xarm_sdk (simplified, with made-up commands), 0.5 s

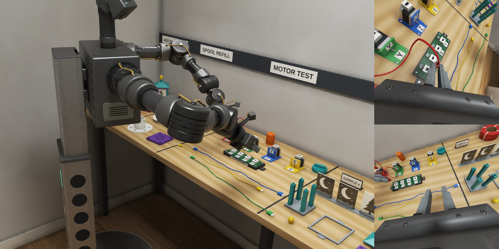R 508 -406 996, 74 20 -64, 26 -97 0, 26. L 601 -99 894, 21 -63 -75, -79 -56 25, 8. Base. Camera -230 -1497 1615, 36 85 -38, 93 -38 3
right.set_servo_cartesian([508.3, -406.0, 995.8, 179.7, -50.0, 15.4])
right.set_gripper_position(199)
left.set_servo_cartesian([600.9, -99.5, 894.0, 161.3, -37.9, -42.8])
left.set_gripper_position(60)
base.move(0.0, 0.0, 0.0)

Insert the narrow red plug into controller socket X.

right.set_servo_cartesian([508.4, -406.3, 995.5, 179.8, -50.0, 15.4])
left.set_servo_cartesian([608.0, -103.2, 864.8, 178.9, -41.2, -67.8])
left.set_gripper_position(0)
